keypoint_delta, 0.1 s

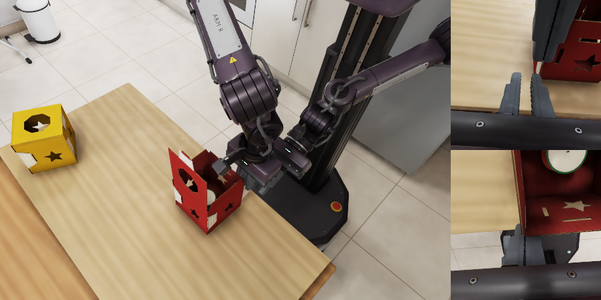R 82 640 398, 0 100 1, -70 -1 72, 0. L 115 671 407, -63 50 -60, -69 0 72, 11. Base. Camera 1495, 4 79 61, 100 -5 0

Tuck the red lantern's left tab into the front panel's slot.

R501500500495499503501499496 L495500504496499504502499497 B500500500
